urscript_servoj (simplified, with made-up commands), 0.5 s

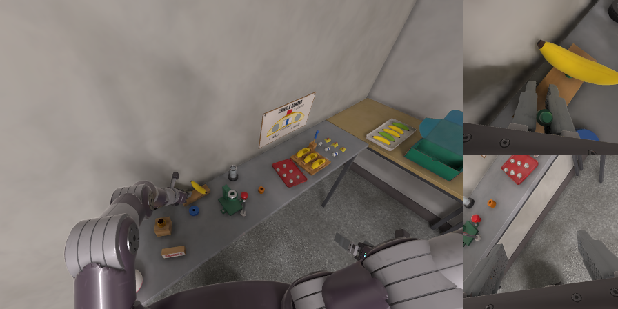R joints 87 30 18 133 93 47 21, 234 -436 214, 73 1 -69, -26 -92 -28, 94. L joints 4 56 54 41 104 24 46, 617 139 40, 56 -35 -75, -53 -85 0, 16. Torso joints 780. Base. Camera 23 -12 879, 70 -9 -70, -12 -99 0
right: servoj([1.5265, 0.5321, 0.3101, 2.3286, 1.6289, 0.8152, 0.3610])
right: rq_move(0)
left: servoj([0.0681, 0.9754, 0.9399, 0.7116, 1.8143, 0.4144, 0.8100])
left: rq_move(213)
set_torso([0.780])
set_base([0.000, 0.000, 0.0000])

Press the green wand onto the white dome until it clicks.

right: servoj([1.5293, 0.5320, 0.3100, 2.3291, 1.6265, 0.8159, 0.3605])
left: servoj([0.0880, 0.6522, 1.1370, 0.8504, 1.9095, 0.3925, 0.7553])
left: rq_move(255)
set_base([0.000, 0.000, -0.0003])
